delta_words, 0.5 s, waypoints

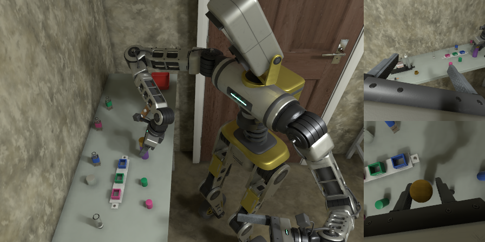R -162 909 760, -45 89 5, 10 0 99, 50. L 148 721 318, -98 7 18, 19 38 90, 110. Base. Camera 969, 0 71 71, 100 1 0

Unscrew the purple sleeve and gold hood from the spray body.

R up 13 tipaway 0 close 29 L right 0 B500500500
